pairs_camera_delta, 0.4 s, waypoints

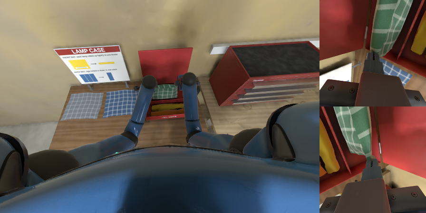R 141 -161 781, -5 -9 99, -9 -99 -10, 2. L -65 -143 772, -5 -9 99, 9 99 9, 2. Base. Head -6 63. Camera 834, 0 -46 -89

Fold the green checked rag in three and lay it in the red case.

R: position x=+3 y=+26 z=+9 rotation rx=-3.7 ry=+0.3 rz=-0.2 grip=-1 | L: position x=+2 y=+26 z=+9 rotation rx=-3.6 ry=+0.5 rz=-0.2 grip=-2 | base forward=+1 left=+0 turn_left=+0.0
